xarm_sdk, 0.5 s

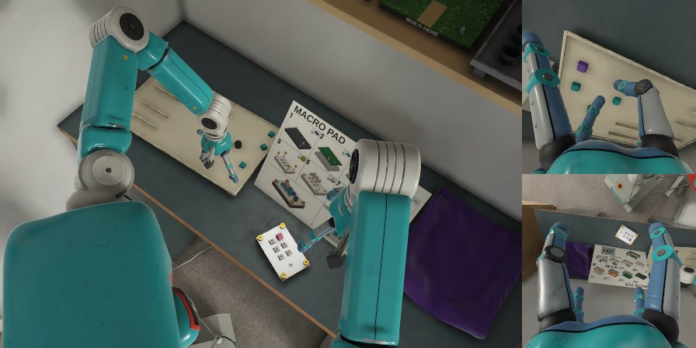R 418 35 559, 0 0 -100, -1 100 0, 126, tips 0 -73 123, 72 0 123, 0 72 123, -72 0 123. L 288 499 92, -1 0 -100, -94 -35 1, 22, tips 0 18 123, 95 0 110, 0 -18 123, -96 0 109. Base. Camera 194 -184 1245, 15 46 -88, 97 -25 4
right.set_servo_cartesian([418.1, 35.1, 559.1, 179.9, -0.1, -179.7])
right.set_gripper_position(850)
right.move_thumb(0.0, -72.6, 123.2)
right.move_index(72.4, 0.0, 123.3)
right.move_middle(0.0, 72.4, 123.3)
right.move_ring(-72.4, 0.0, 123.3)
left.set_servo_cartesian([287.7, 499.0, 92.1, 179.4, 0.1, -69.4])
left.set_gripper_position(149)
left.move_thumb(0.0, 18.0, 122.9)
left.move_index(94.9, 0.0, 109.8)
left.move_middle(0.0, -17.5, 122.7)
left.move_ring(-96.0, 0.0, 108.8)
base.move(0.0, 0.0, 0.0)

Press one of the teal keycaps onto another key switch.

right.set_servo_cartesian([418.7, 34.8, 558.9, 179.9, -0.2, -179.7])
left.set_servo_cartesian([349.9, 497.5, 88.3, 179.5, 0.4, -68.1])
left.set_gripper_position(150)
left.move_thumb(0.0, 17.7, 123.2)
left.move_index(96.2, 0.0, 108.5)
left.move_middle(0.0, -17.7, 122.7)
left.move_ring(-96.3, 0.0, 108.5)
